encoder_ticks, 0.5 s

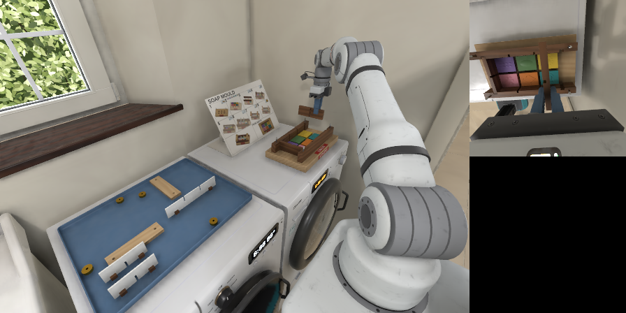R joints 54 59 44 1 78 -55, 490 -584 1032, 0 2 -100, 3 -100 -2, 11. Torso joints 559. Base. Camera 78 351 1424, 61 -57 -54, -71 -70 -7
2660,2719,2553,2055,2935,1417,11,559,0,0,2048

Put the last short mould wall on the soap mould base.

2688,2841,2392,2049,2969,1390,0,559,0,0,2048
